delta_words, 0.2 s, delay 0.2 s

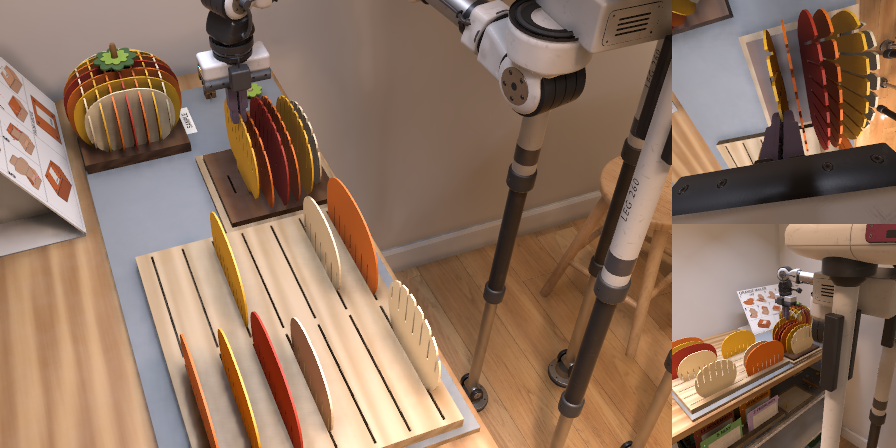R -162 832 1141, 0 100 0, 93 0 36, 2. Base. Camera 1016, 0 69 72, 100 -1 0

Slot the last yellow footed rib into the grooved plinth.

R down 9 tipaway 0 close 2 B500500500
